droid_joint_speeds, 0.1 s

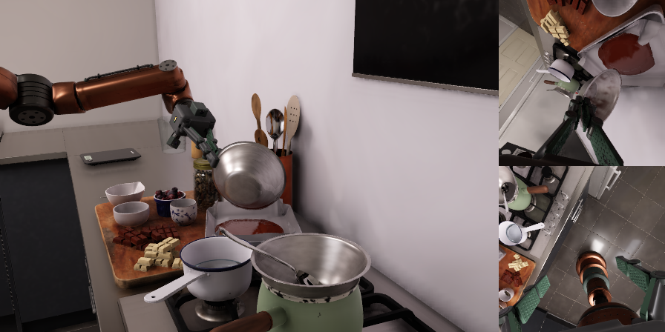R joints 99 35 -71 80 -77 97 -114, 510 25 1312, 0 0 -100, 0 -100 0, 138. L joints 6 59 21 69 110 -75 124, 553 638 1108, 70 -57 -43, 54 82 -22, 4. Torso joints 591. Camera 1047 -319 1388, -38 89 -27, 92 39 -2

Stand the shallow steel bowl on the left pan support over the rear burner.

[0.00, 0.00, 0.00, 0.00, 0.00, 0.00, 0.00, 0.00, -0.01, 0.02, -0.02, 0.07, -0.04, 0.02, -0.02, 1.00, 0.000]
